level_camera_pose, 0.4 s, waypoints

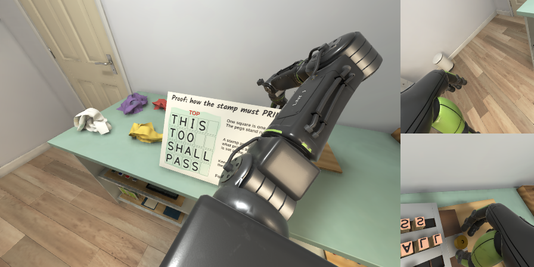R 408 402 618, 0 100 0, 94 0 34, 32, tips 14 23 124, 24 70 125, 6 70 125, -10 41 60, -22 40 54. L -571 240 -69, 0 100 0, 87 0 -50, 96, tips 15 12 123, 21 -106 124, 4 -106 125, -13 -107 122, -28 -104 102. Base. Head -60 40. Camera 466, 0 65 76, 100 0 0
R602600404500600500594500534032t500500500i500500500m500500500r500500500l500500500 L357560233500600500587500450096t500500500i500500500m500500500r500500500l500500500 B500500500 E500500

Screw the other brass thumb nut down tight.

R602601404500600500550500587032t500499500m500501500r500499505l501498504 E501500
